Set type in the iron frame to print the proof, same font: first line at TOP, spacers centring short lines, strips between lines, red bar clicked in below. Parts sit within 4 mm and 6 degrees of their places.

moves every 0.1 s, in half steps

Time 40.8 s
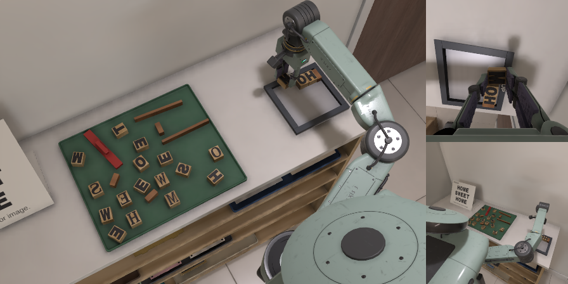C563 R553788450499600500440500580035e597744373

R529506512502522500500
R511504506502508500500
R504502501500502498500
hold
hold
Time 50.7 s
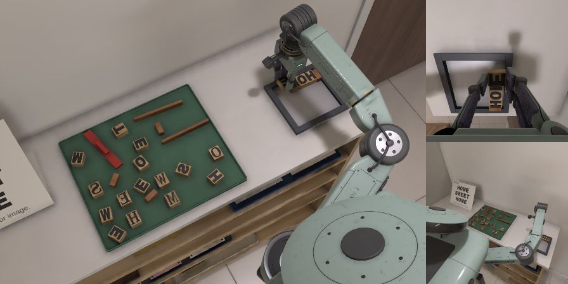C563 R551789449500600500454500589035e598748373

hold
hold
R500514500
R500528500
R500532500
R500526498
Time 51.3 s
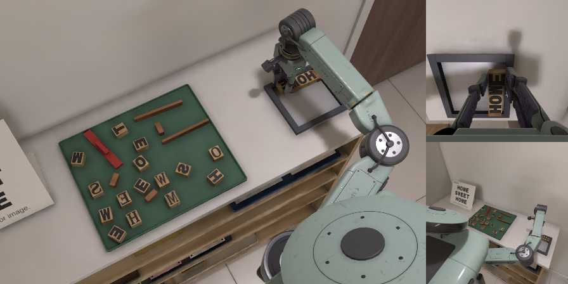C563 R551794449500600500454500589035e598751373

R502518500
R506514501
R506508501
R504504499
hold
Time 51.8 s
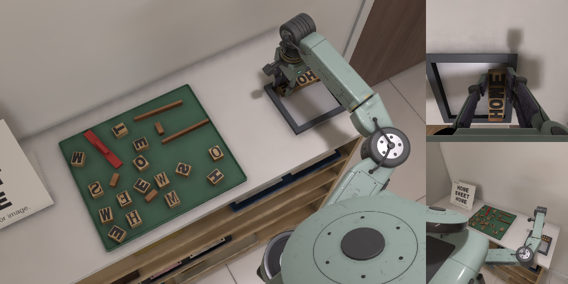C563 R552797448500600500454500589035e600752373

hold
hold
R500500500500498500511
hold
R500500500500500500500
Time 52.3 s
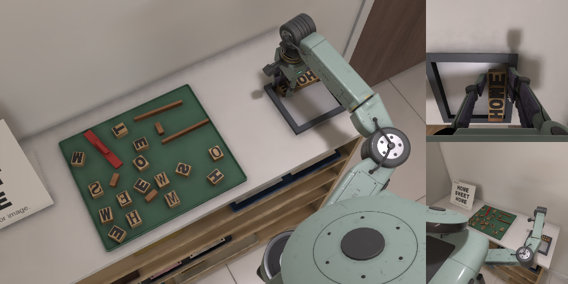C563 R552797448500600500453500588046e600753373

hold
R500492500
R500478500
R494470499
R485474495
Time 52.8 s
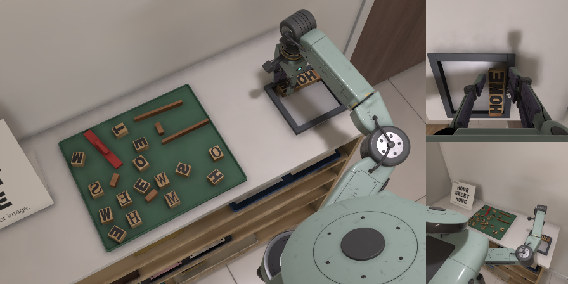C563 R552792448500600500453500588046e599751373

R460478486
R424480471
R395484461500502500500
R382488456
R373492454
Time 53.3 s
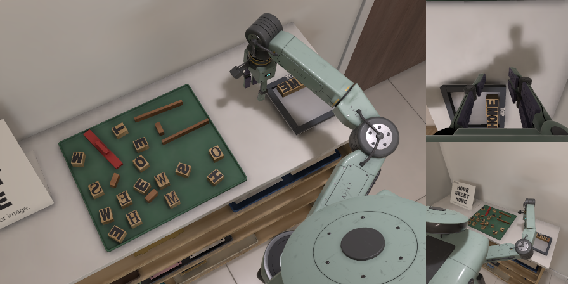C563 R527788439500600500454500589046e592747377

R373496454500502500500
R375498453
R373502454498502500500
R374504456
R371506454
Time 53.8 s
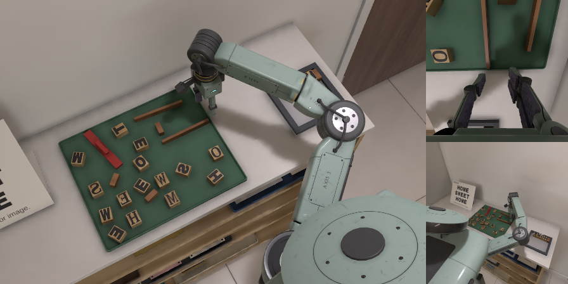C563 R492788427501600500455500590046e573743386

R378506455
R380506454500502502500
R389506459
R407506467
R436506477
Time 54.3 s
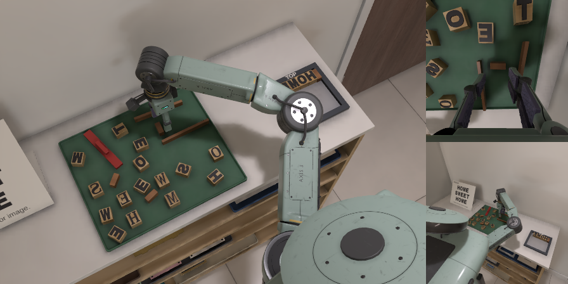C563 R464790417500600500456500590046e550742392

R467506489
R487504495
R496502499500502500500
R500500500
hold
hold
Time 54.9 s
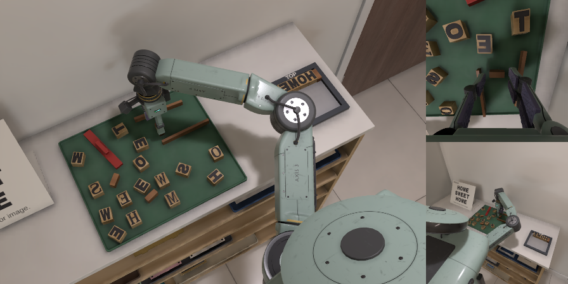C563 R460791416500600500457500590046e546742392

hold
R500512500
R502522500500498500500
R502526502
R500522502
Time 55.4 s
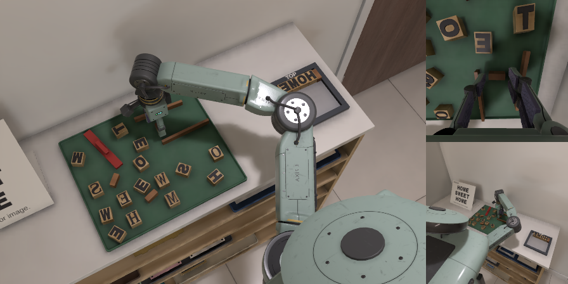C563 R460794416500600500456500590046e546744393

R500518500
R500512500
R500506500
hold
hold
hold
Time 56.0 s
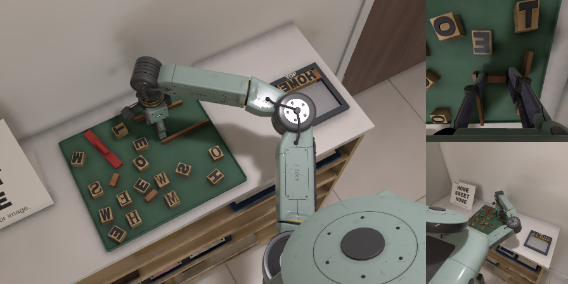C563 R460797416500600500456500590046e547746393

R500500500500500500460
R500500500500500500460
R500500500500500500460
R500498500500500500460
hold
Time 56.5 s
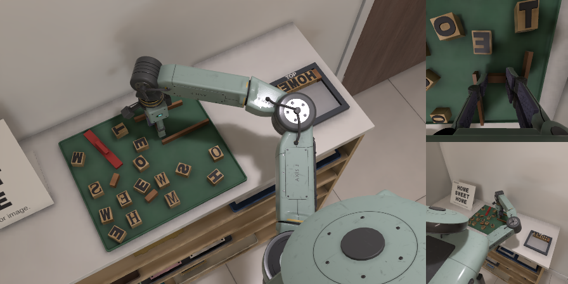C563 R460797416500600500456500590035e547746393

R500500500
hold
hold
R500494500
R500486500
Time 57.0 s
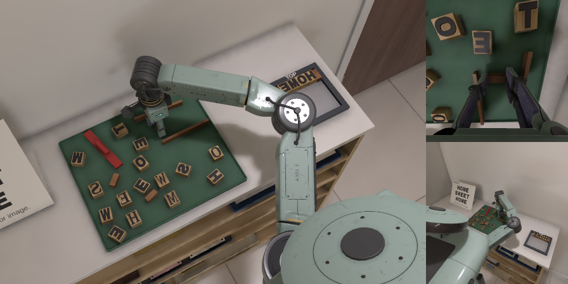C563 R460796416500600500456500590035e547745393

R500474500
R500466500
R504466501
R513472505
R536478513
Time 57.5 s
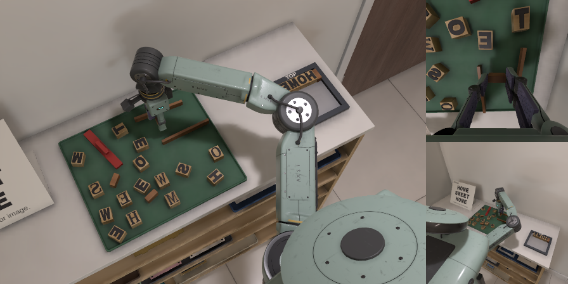C563 R462788417500600500456500590035e547742392

R569482524
R595486535
R613490541500498500500
R620494542
R618496542
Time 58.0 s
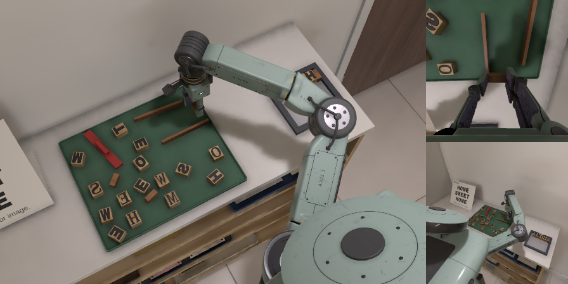C563 R490785426500600500455499589035e568742388

R618500544
R620504546500498500500
R618504542
R620506544500498498500
R620508544
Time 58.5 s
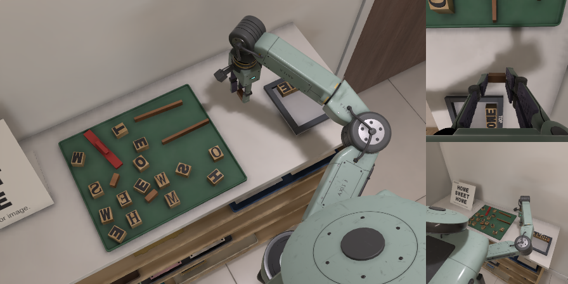C563 R523786438500600500454500589035e587745380

R618510542
R602508535
R580506530500498500500
R556506521
R529506512
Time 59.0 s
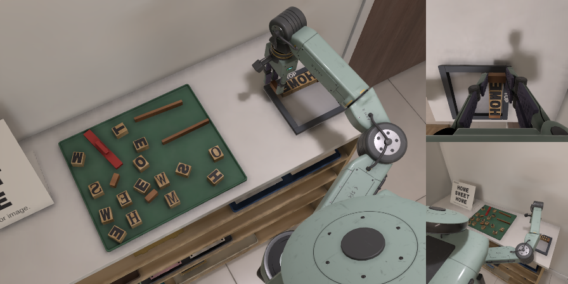C563 R545788445499600499453500588035e596748374

R513504505
hold
hold
hold
R500512500
R500522500
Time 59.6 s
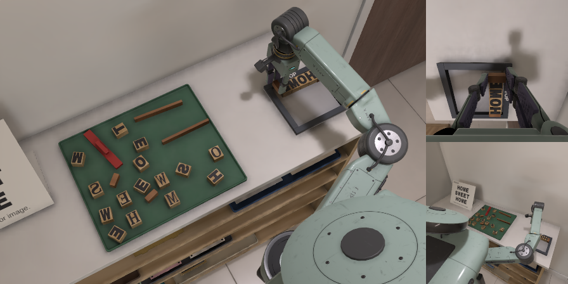C563 R546790446500600500453500588035e597749374

R502522502
R502514502
R502508502
R502506502
R502508502
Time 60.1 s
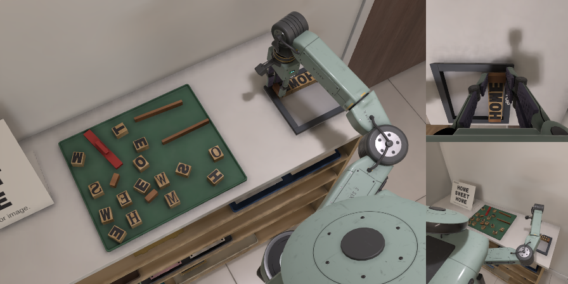C563 R547793446500600500453500588035e598751374

R502512500
R500514500
R500514500
R500510500
R500506500
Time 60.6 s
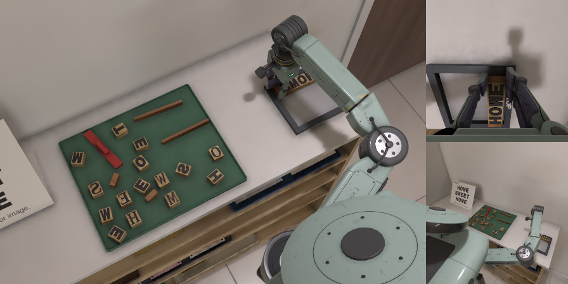C563 R547797446500600500453500588035e599753374

hold
hold
hold
R500500500502500500510
R500500500502500500506
R500500500500500500500
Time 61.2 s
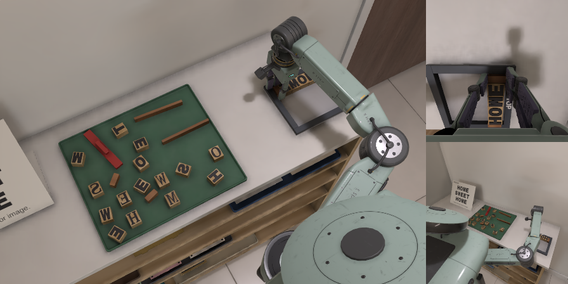C563 R547797446500600501453500588038e599753374

hold
R500492500
R500476500
R496468499
R487474499
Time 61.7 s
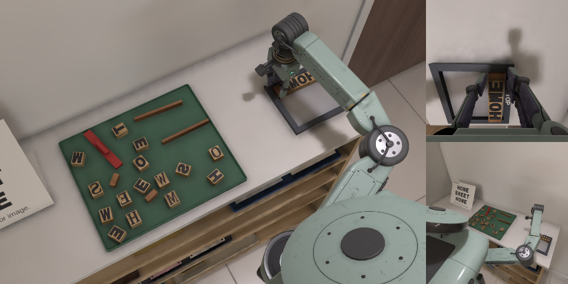C563 R547793446500600500453500588041e598751374

R464480494
R430482489500502500500
R404484482500504500500
R383488478
R376492478500502500500
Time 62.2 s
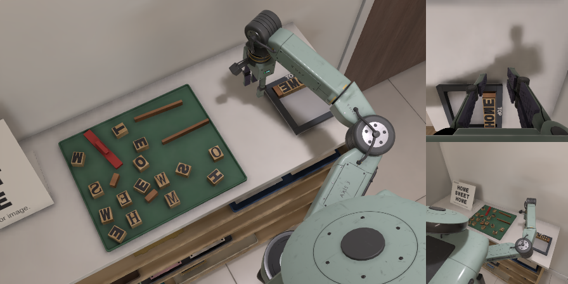C563 R526788443500600500454500589041e588747380

R378496477500504500500
R376500478500504500500
R376502478
R378504477500502500500
R378506477500504502500
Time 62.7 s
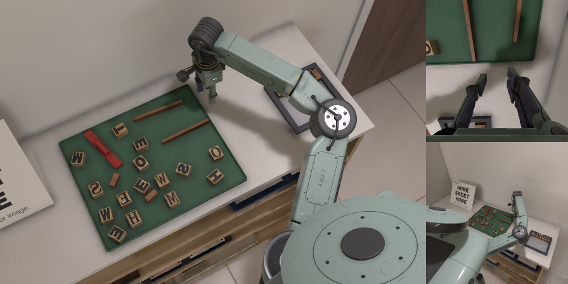C563 R492788437501600500457500590041e567745389

R378506477500504502500
R383506478
R396508482500502500500
R417508485
R445506490
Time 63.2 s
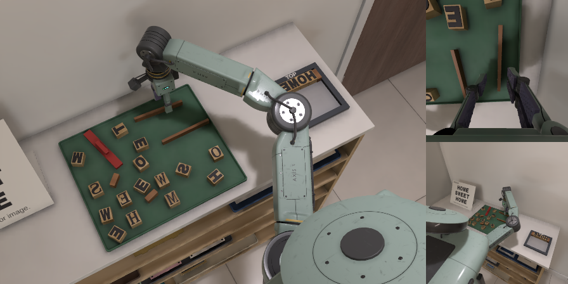C563 R465790432501600499459501591041e542745393

R470506494
R490504500
hold
hold
hold
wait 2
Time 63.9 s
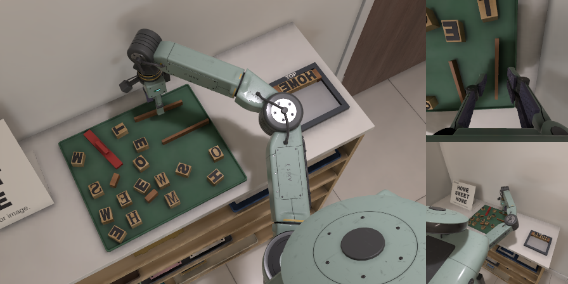C563 R459791431500600500459500591041e539746393

hold
R502500500
hold
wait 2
R500502500500502500477
R500506500
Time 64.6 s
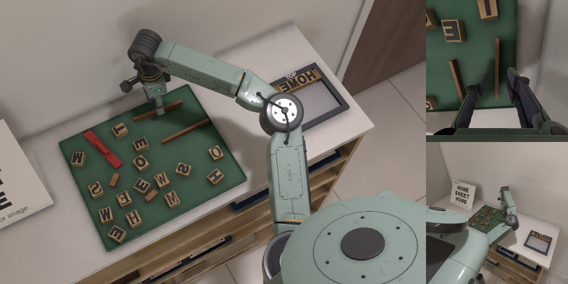C563 R459791431500600500460500592038e539746393

R500508500
R500510500
R500514500
R500516500
R500520500
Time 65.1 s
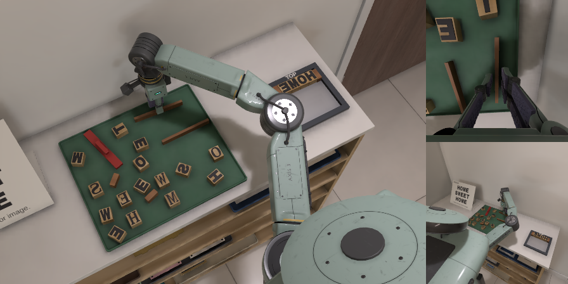C563 R459795431500600500460500592018e540747394

R500522498
R500518500
R500512500
hold
hold
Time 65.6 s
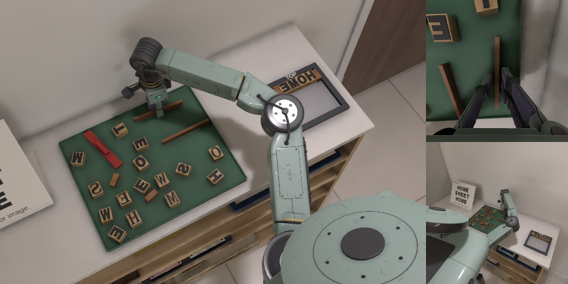C563 R459798431500600500460500592018e540749394

hold
R500500500500500502482
hold
hold
R500500500
hold
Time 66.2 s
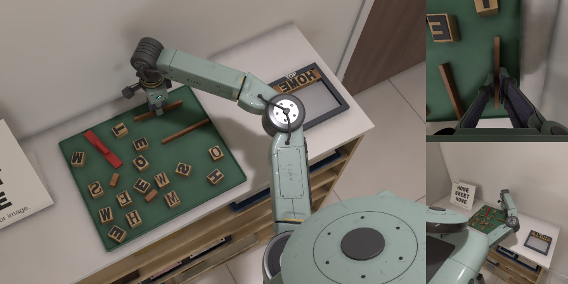C563 R459798431500600500460500592007e541749394

hold
hold
hold
R500496500
R500486500
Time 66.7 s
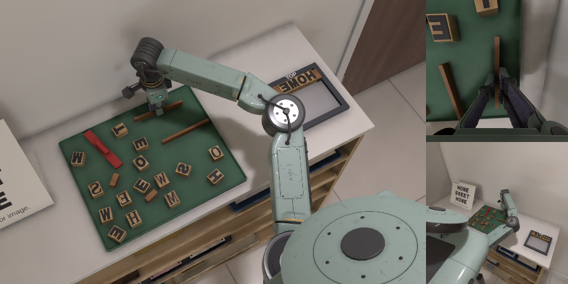C563 R459798431500600500460500592007e541749394

R500474500
R500464500
R506464501
R515474503
R540480506500502498500
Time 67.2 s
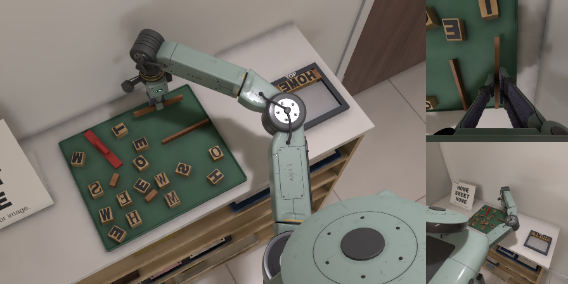C563 R460790431499600500460500592007e541745393

R576482510500504498500
R605486514500504500500
R622488515500506500500
R626492516498506500500
R631494517498506500500
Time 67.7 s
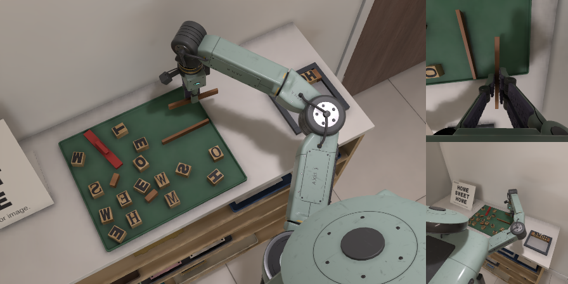C563 R489786434499600501464499593007e565743389

R631498517498506498500
R631502519500506498500
R629504517500506498500
R629504517500506498500
R629504517500506500500
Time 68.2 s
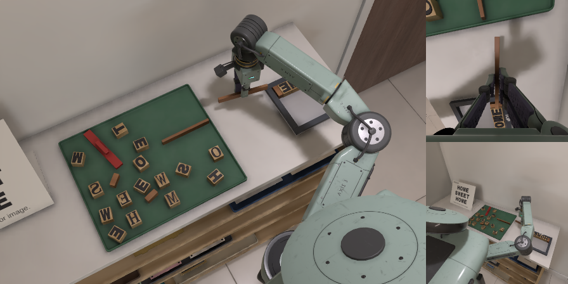C563 R524787439500600500470499595007e589745379

R633506518500506500500
R626508516500506500500
R624508516500506498500
R614508514500506498500
R590506511
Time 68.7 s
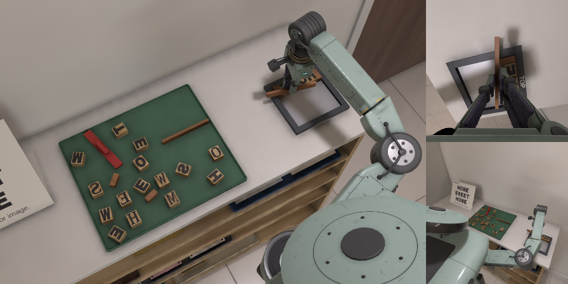C563 R559789443499600500475500597007e604749367

R561506509500502498500
R534506505500502498500
R513504501
hold
hold
hold
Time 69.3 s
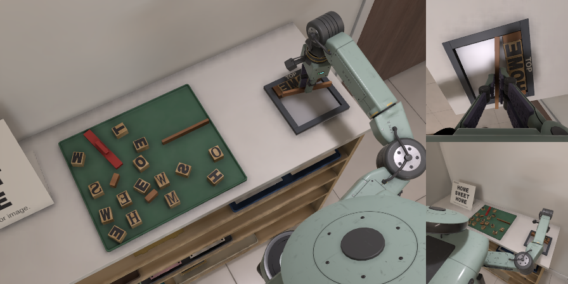C563 R568790444500600500476500597007e607750365

hold
R500514500
R500528500
R500530500
R500526500500498502500
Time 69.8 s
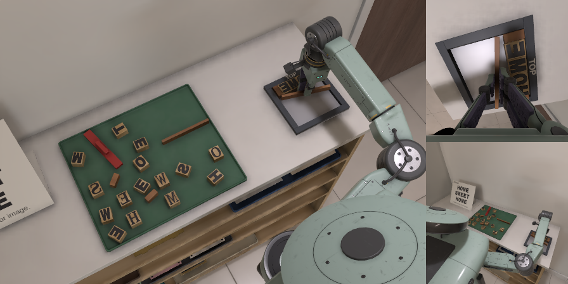C563 R568795444500600500476500597007e608752365

R498518502500488500500
R499510504500476500500
R495506507500472500500
R495504507502472500500
R497504507502480500500
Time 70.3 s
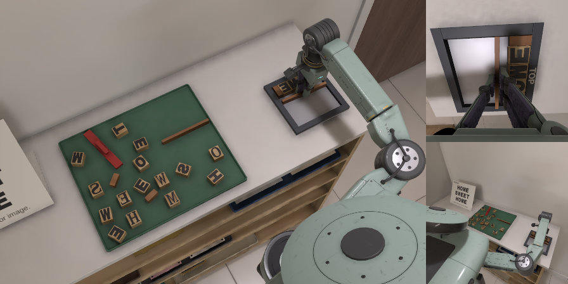C563 R567798445500600500458500591007e607754366

R497504505500490500500
R498502502500496500500
R500500500500498500500
R500500500
hold
R500500500500500500510
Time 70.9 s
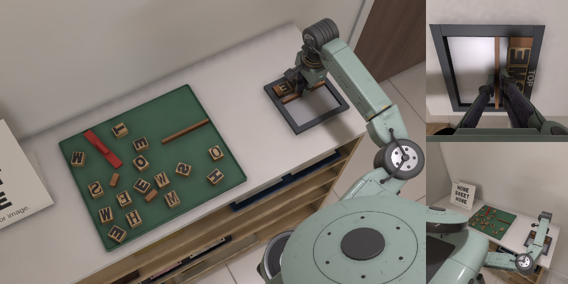C563 R567798446500600500453500588007e607754366

R500500500500500500506
hold
hold
hold
R500492500
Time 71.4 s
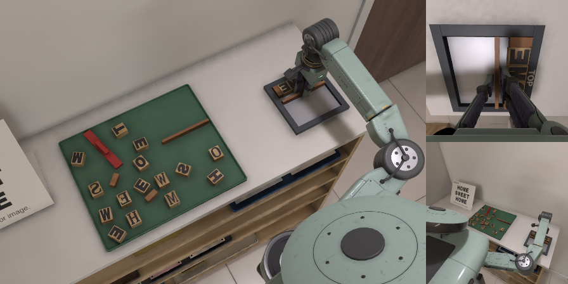C563 R567798446500600500453500588013e607754366

R500482500
R502480498
R503484495
R509490486
R513496475
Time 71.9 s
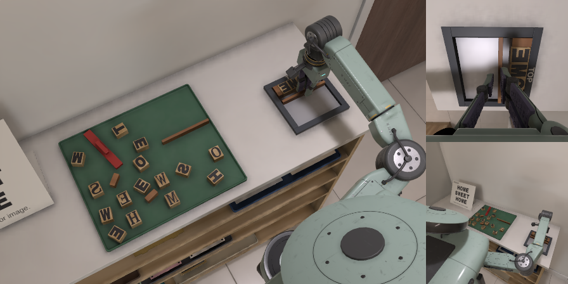C563 R568794443500600500453500588013e607752365

R515500474e519492475
R510506481e512486481
R506516490e507482484
R502524498
R500522500
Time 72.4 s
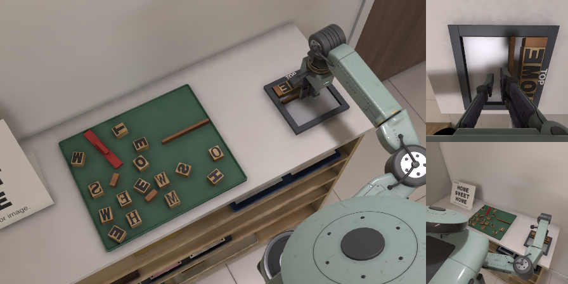C563 R570797440500600500453500588013e611750360

R498518502
R496510509
R491504514
R489502517
R491500516
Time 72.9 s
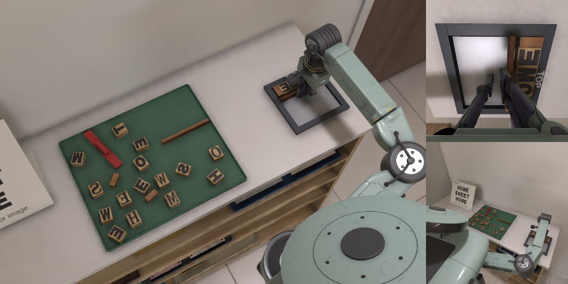C563 R568799443500600500453500588013e609751363

R493500514
R494500510
R497500507
hold
R500496500
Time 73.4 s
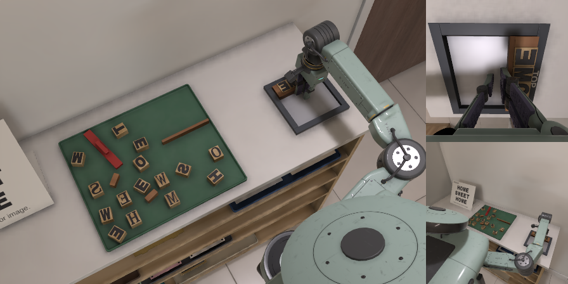C563 R567799445500600500453500588013e607751365

R502488498
R501478496
R501470496
R502472498
R500478500
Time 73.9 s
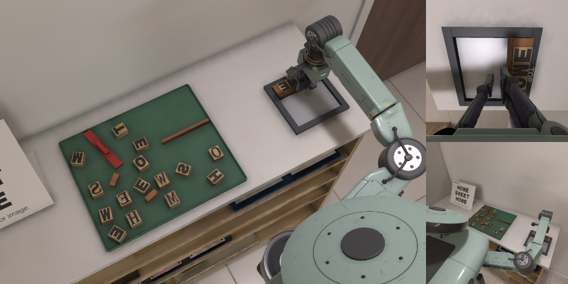C563 R568793444500600500453500588013e607749364

hold
R500496500
hold
hold
R493492495500498500533
R479486486500496500500
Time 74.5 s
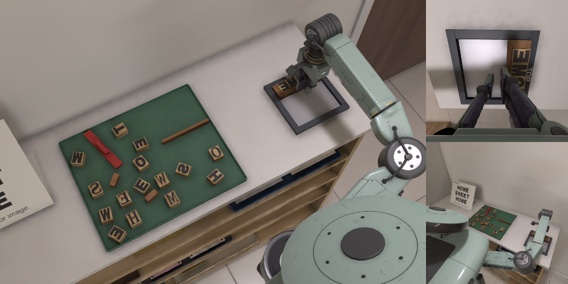C563 R566791443500600500452500588014e607748364

R452482467500490500500
R427484448500482500500
R406486434500478500500
R398490428498476500500
R391494423498474500500
